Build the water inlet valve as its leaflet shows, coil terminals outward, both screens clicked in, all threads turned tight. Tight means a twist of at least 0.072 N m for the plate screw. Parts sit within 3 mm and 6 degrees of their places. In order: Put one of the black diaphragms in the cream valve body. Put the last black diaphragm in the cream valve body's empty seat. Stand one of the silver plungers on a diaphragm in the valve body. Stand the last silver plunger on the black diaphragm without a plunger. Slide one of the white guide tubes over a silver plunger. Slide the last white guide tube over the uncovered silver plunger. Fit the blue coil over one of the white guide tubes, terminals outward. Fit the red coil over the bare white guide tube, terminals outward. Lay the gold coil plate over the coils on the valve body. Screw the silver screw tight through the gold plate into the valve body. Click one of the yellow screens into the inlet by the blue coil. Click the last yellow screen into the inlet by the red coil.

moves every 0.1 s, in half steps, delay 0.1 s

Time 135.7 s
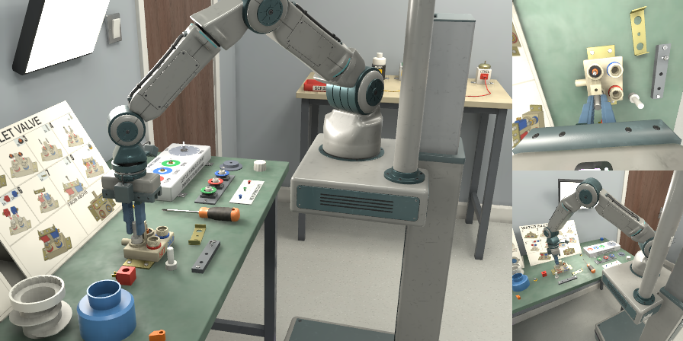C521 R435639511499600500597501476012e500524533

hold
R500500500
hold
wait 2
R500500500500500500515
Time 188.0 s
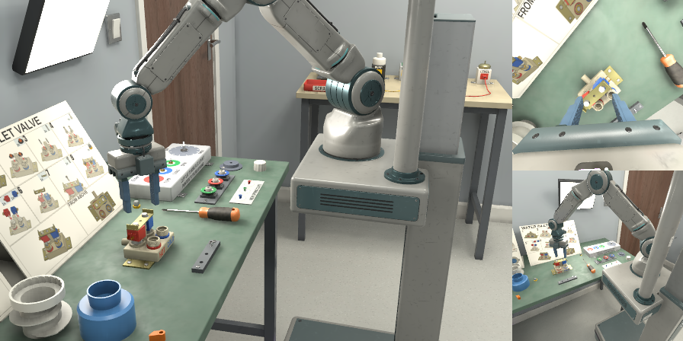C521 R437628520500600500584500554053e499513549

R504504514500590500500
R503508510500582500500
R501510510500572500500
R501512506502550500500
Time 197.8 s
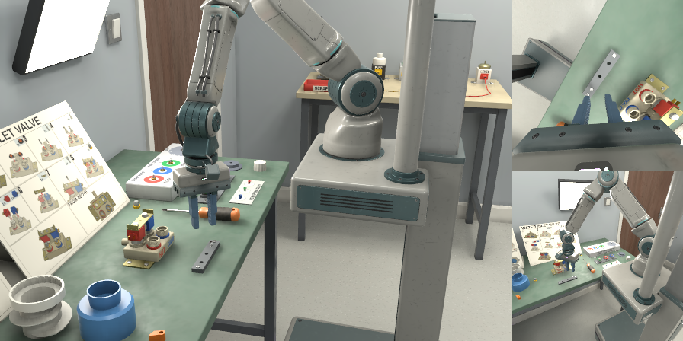C521 R471638517500600500412500452027e493511568

R512510502500440500500
R508510501500446500500
R506512501500452500500
R504512501500464500500
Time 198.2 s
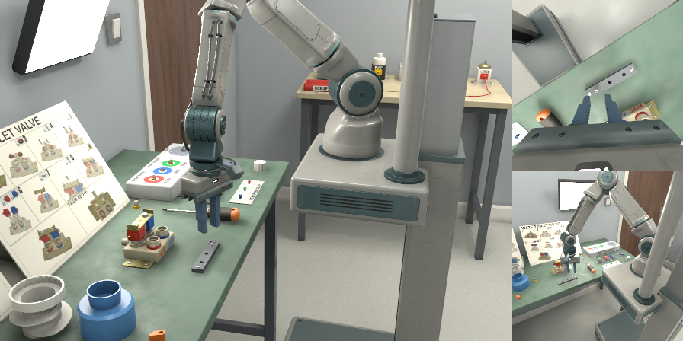C521 R473640517500600500440500420027e491513570

R502512502500476500500
hold
R500504500500496500500
hold
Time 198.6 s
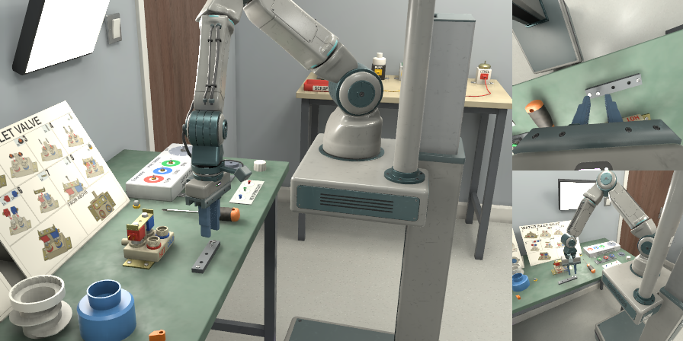C521 R474642518500600500457500410027e489515571

hold
hold
R502508498500500500491
R504518497
R504526497
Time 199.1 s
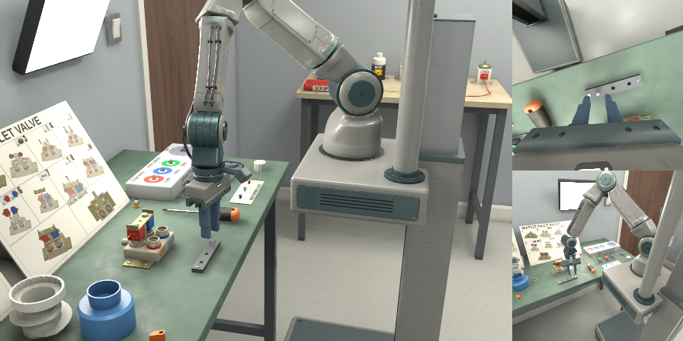C521 R474643517500600500457500410027e489515571

R500526500
R500520500
R500514500
hold
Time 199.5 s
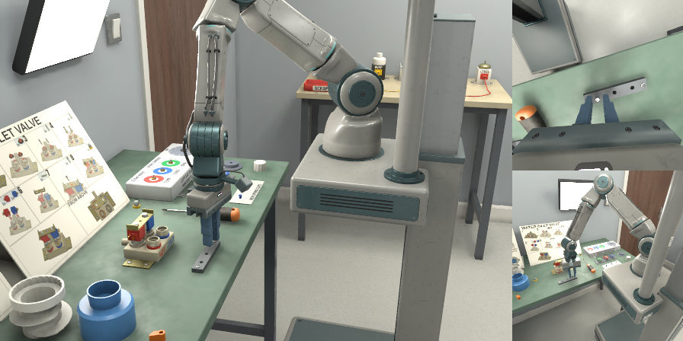C521 R474648517500600500457500410018e487518568

hold
hold
R500500500500500500482
hold
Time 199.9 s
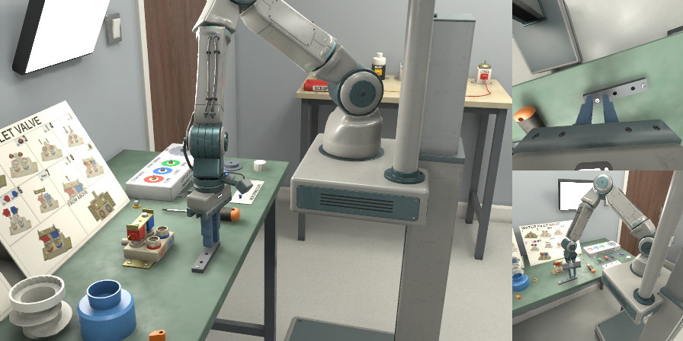C521 R474648517500600500457500410008e486519568

hold
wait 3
R498484502500498500500
R494466501500494500500
R478446501500478500500
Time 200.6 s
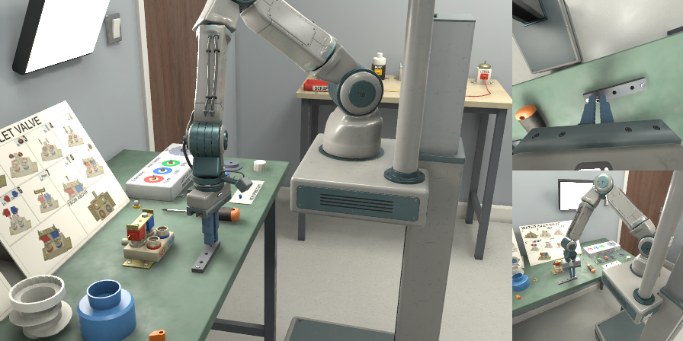C521 R474647517500600501458501409008e487518568

R456438500500460500500
R432436501500446500500
R417438501500436500500
R409442500498430500500
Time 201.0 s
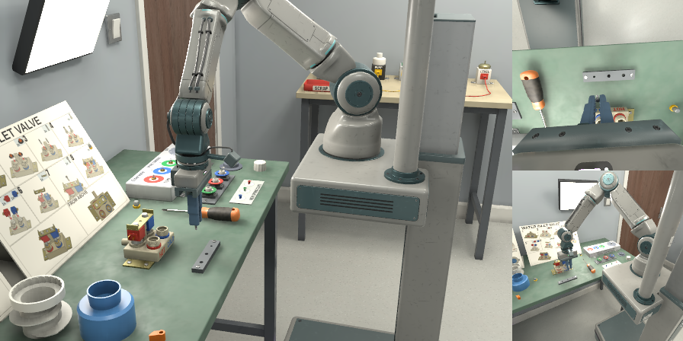C521 R464634518500600501485501401008e487516577

R405448501498426500500
R407460501500428500500
R413474500500430500500
R429494500500436500500
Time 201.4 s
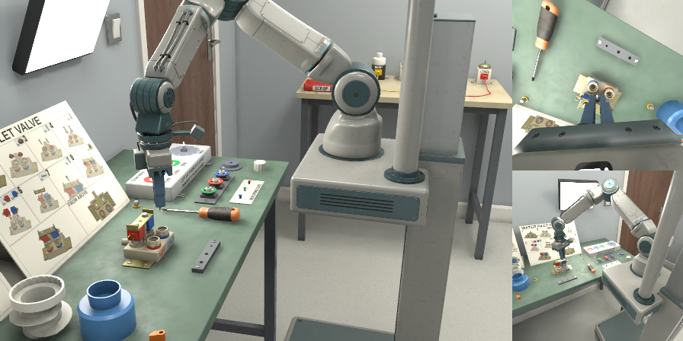C521 R445625518500600500534500406008e482522586

R448510501500444500500
R472520500500460500500
R488522498498476502500
hold
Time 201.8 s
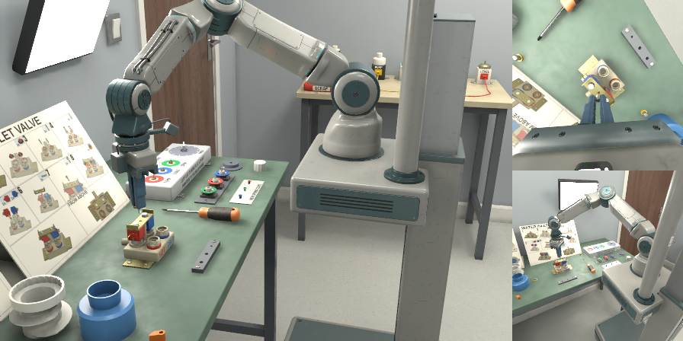C521 R436627518501600500564500423008e476531587

R500506502500496500500
hold
hold
hold
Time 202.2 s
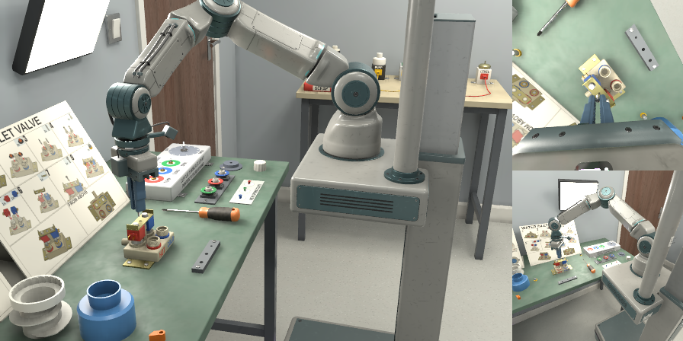C521 R436628518500600500566500425008e476532587

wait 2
R502500498
R505504495
R505508493
R503510495
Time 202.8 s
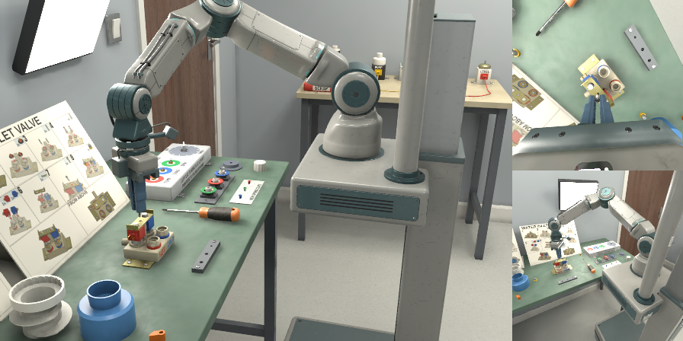C521 R436629517500600500566500425008e476532587

R500510500
R500512502
R500512502
R502512500
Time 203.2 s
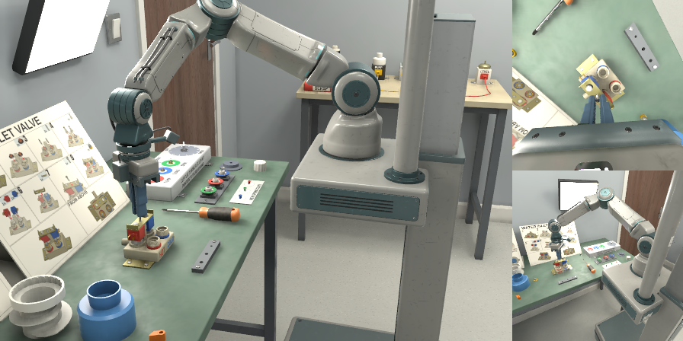C521 R437631517500600500566500425008e475533586

R500512500e494510503
R500512500e494512503
R500510500
hold
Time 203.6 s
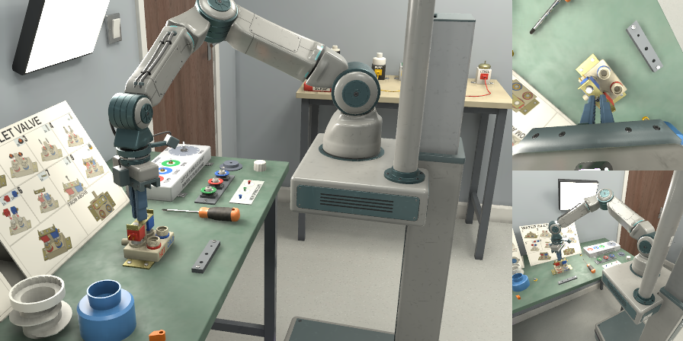C521 R437633517500600500566500425008e474535586

R500500500
hold
hold
hold
hold
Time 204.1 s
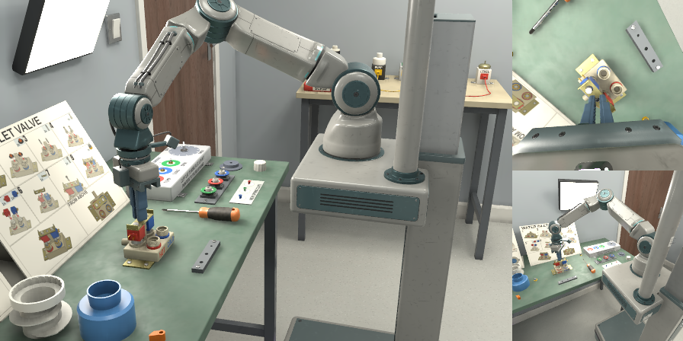C521 R437633517500600500566500425007e474535586

hold
R502500498500544500500
R502500498500590500500
R502500498500614500500
R502500498500616500500
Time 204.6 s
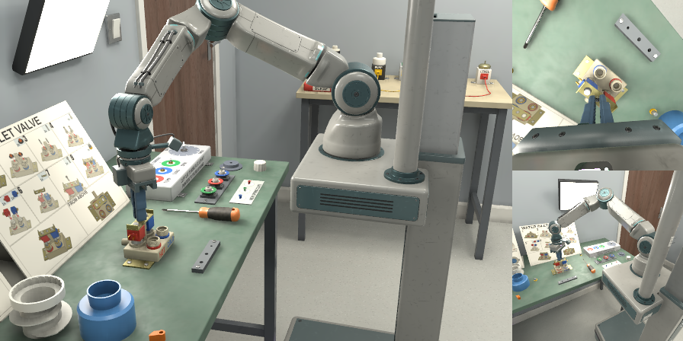C521 R437633517500600500542500409007e475533584

R502500498500614500500
R502500498500614500500
R502500498500616498500
R502500498500616498500
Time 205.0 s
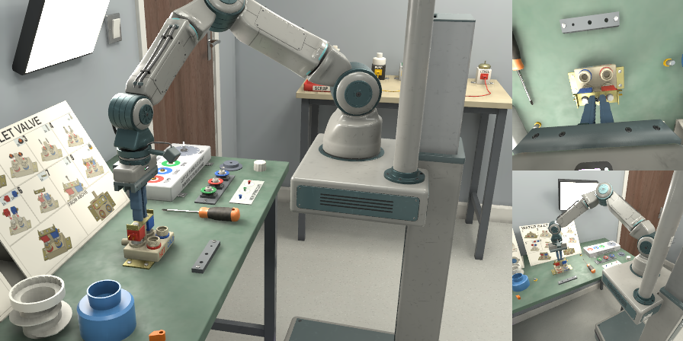C521 R436633517500600500465500406007e479527579

R502500498500616500500e515480474
R502500498500614500500
R504500497500614498500
R504500497500616498500
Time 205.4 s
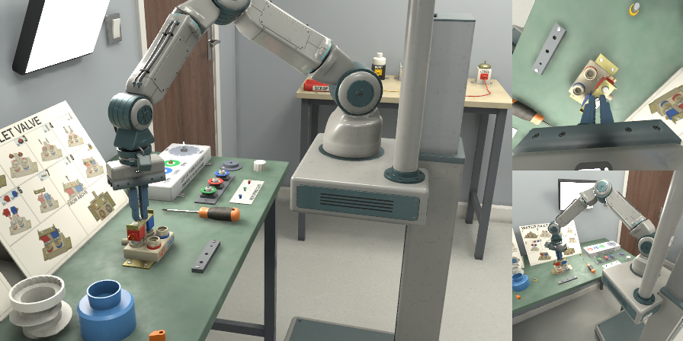C521 R436633517500600500408500460007e482523573

R504500497500616500500
R504500497500616500500
R504500497500614498500
R504500497500614498500
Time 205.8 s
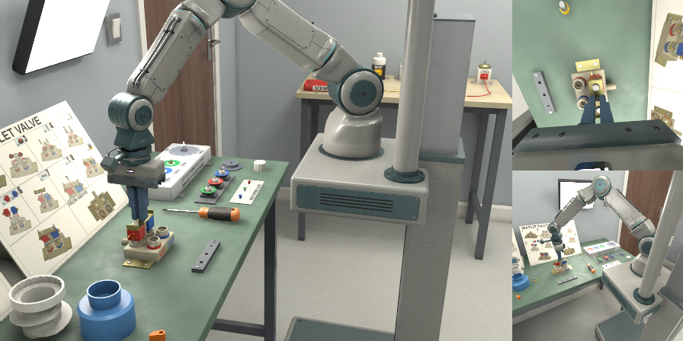C521 R436633517499600500407499538007e486520566

R504500497500616498500
R504502497500616498500
R504502497500616498500
R504502497500614498500
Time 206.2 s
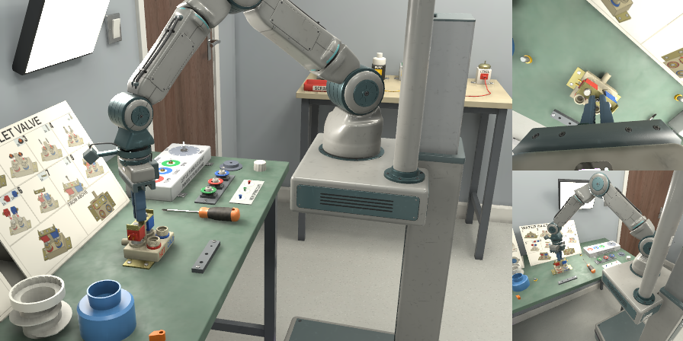C521 R436633517500600500463500593007e490517559

R504502497500614498500
R504502497500610498500
R504502497500586500500
R504502497500558500500
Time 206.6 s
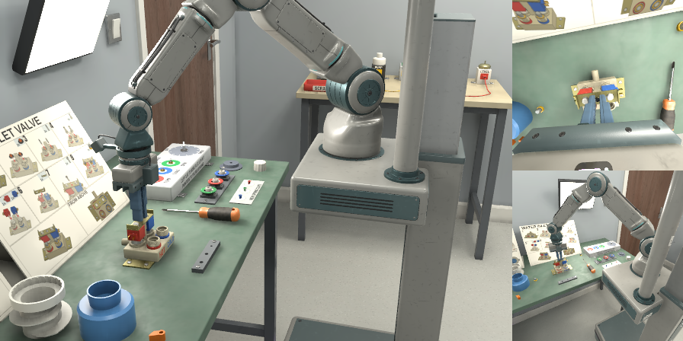C521 R436633517500600500539500592007e494516552

R504502497500542498500
R504502497500538498500
R504502497500538498500
R504502497500542498500
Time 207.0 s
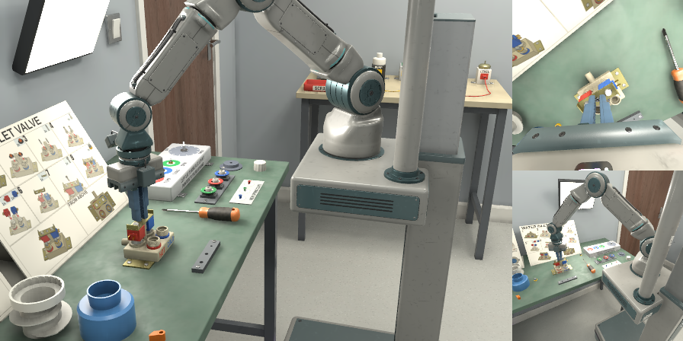C521 R436633517500600500569500572007e496516548

R506502497500566498500
R506502497500594498500
R506502497500610498500
R506502497500614498500
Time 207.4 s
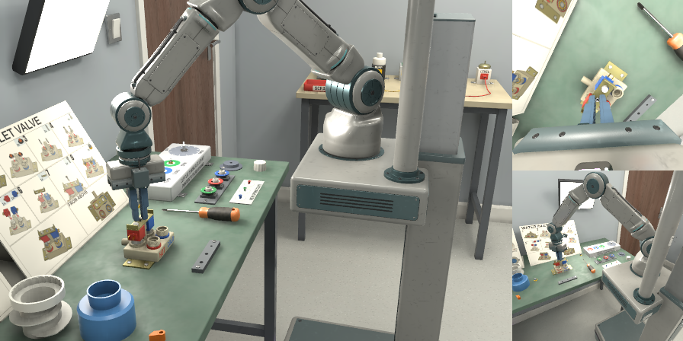C521 R436633517500600500594500535007e498516544

R506502497500614498500
R506502497500616498500
R506502497500616498500
R506502497502608498510
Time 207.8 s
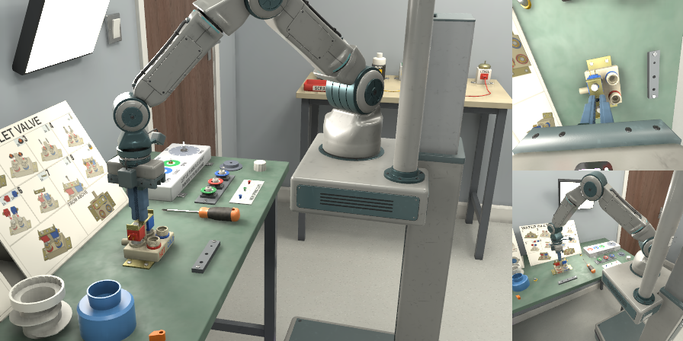C521 R436633517499600499590500457007e502518537

R506502497500570498505
R506502497500530498500
hold
hold
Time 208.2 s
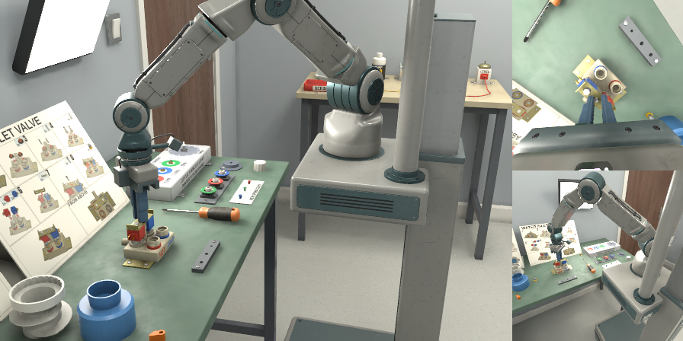C521 R437633517499600500557500418013e505519532

R502502498500498498500
hold
hold
R502496498500482500500
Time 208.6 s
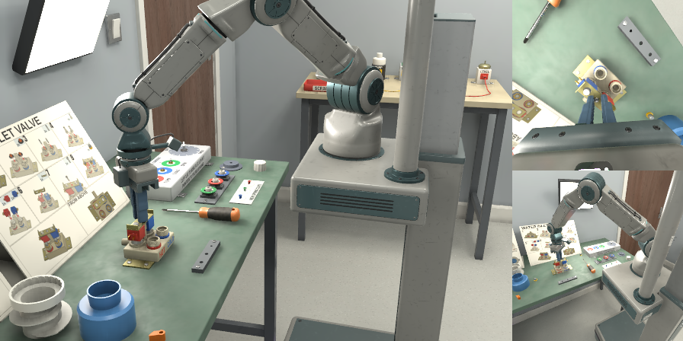C521 R437633517500600500557500418013e504519532

R502490500500462500505
R502490500498428500500
R502494500498400500500
R500498500498382500500
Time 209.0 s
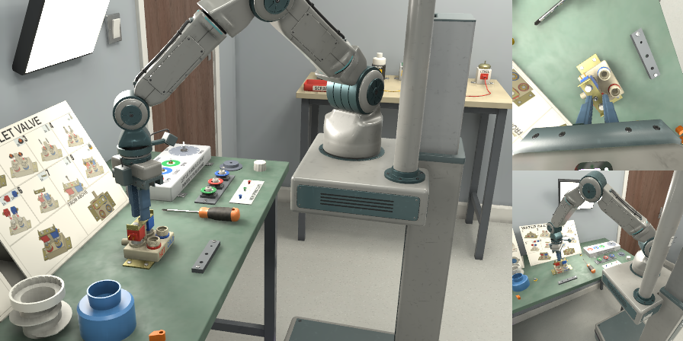C521 R437632517500600500581500442018e504518534

R498500500500378500500
R500498500500380500500
R500500502500380500500e478494543
R500500500498380500500
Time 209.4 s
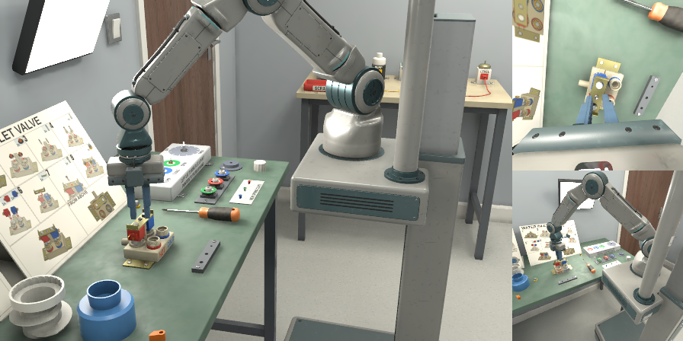C521 R437632517500600500598500521018e500516542

R500500502498380500500
R500498500498380502500
R500498500500380502500
R500500500500380500500
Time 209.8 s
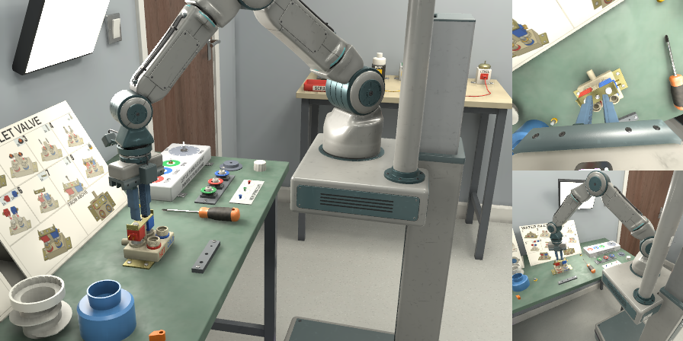C521 R437632517500600500550501586018e496516550

R500500500500380500500
R500500502500380500500
R500500502500380500500
R500500500500380500500
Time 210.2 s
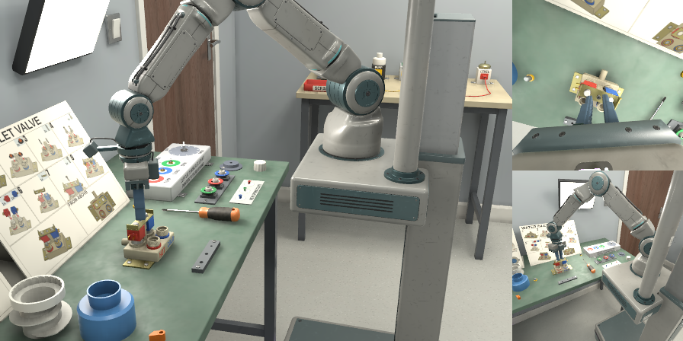C521 R437632517500600500470500595018e492516557

R500500500498380500500
R500498500498380500500
R500500502500380500500
R500500500500380502500
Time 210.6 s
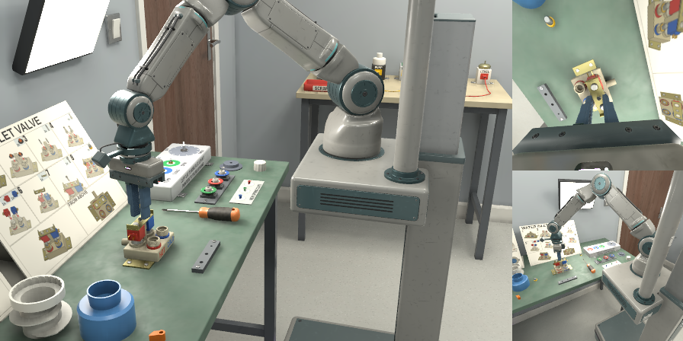C521 R437632517500600499409500542018e487518564

R500500500500380502500
R500500502500380500500
R498500502500380500500
R498500500500380500500e477526539
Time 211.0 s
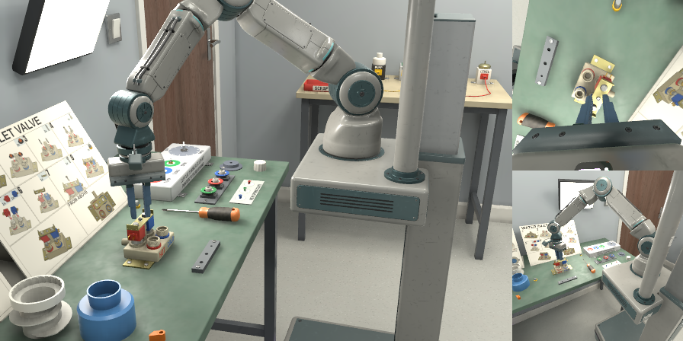C521 R437632517500600500408500461018e484521571

R500500500500380500500
R500500500500380500500
R500498500498380500500
R502500500498380500500
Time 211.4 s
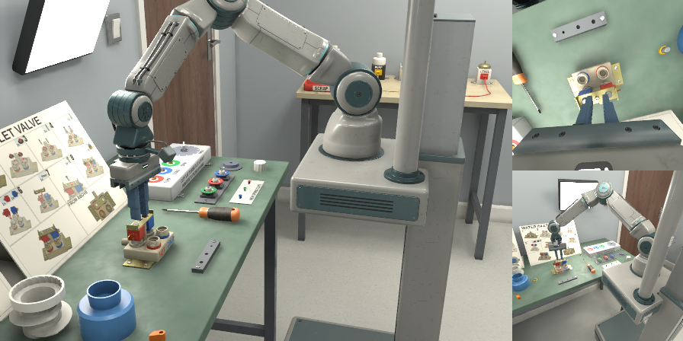C521 R437632517500600500467500405018e479527578

R500500502500380500500
R500500500500380502500
R500500500500388502500
R500508500500426500500
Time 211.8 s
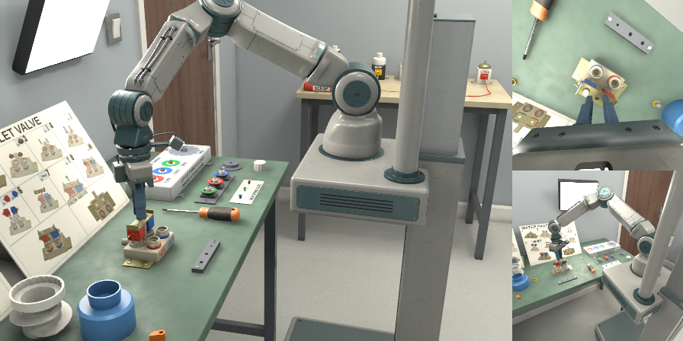C521 R437632517500600500548500412018e476532584

R500514502
R500512500
R500504500
hold
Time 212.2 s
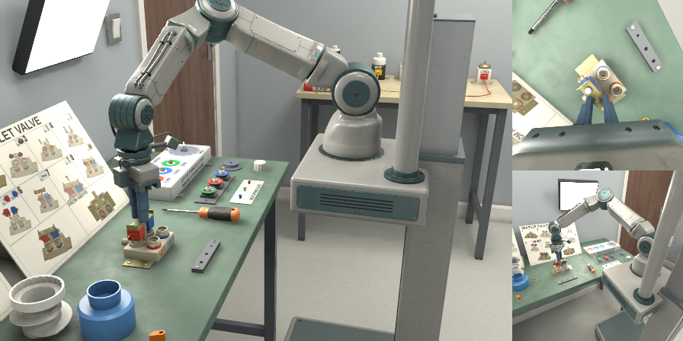C521 R437634517500600500566500425018e474535586

R500500500500500500482
hold
hold
hold
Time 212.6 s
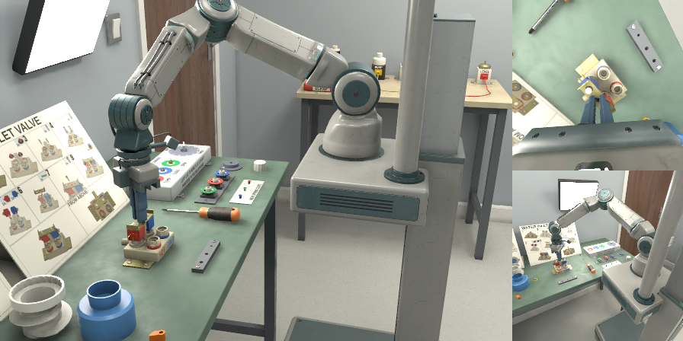C521 R436634517500600500566500425007e474535586

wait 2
R502500500500544500500e503494495
R502500500500588500500
R502500500500614500500
R502500498500616498500
